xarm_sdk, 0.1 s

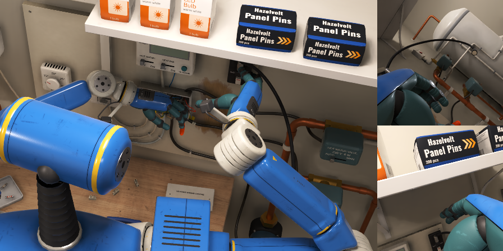R 378 -280 646, 74 51 -45, 65 -72 24, 96, tips 15 -12 123, 21 106 124, 4 106 125. L 573 -177 329, 8 -51 -85, 8 86 -51, 30, tips 15 -24 125, 23 -69 126, 6 -69 125. Camera -590 -215 1515, 70 0 -71, 6 -100 6
right.set_servo_cartesian([377.8, -280.0, 645.8, 151.7, -59.4, 66.7])
right.set_gripper_position(850)
right.move_thumb(15.0, -12.0, 123.1)
right.move_index(21.2, 105.6, 124.3)
right.move_middle(4.0, 106.3, 125.3)
left.set_servo_cartesian([573.0, -176.7, 329.5, -149.2, 6.1, 178.5])
left.set_gripper_position(263)
left.move_thumb(15.4, -24.5, 124.5)
left.move_index(23.4, -69.1, 125.7)
left.move_middle(6.3, -69.2, 125.2)

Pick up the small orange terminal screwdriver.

right.set_servo_cartesian([378.0, -280.7, 645.7, 151.7, -59.4, 66.8])
left.set_servo_cartesian([585.0, -192.8, 306.9, -149.7, 6.1, 178.0])
left.set_gripper_position(264)
left.move_thumb(15.5, -24.2, 124.6)
left.move_index(23.4, -69.3, 125.8)
left.move_middle(6.2, -69.0, 125.5)
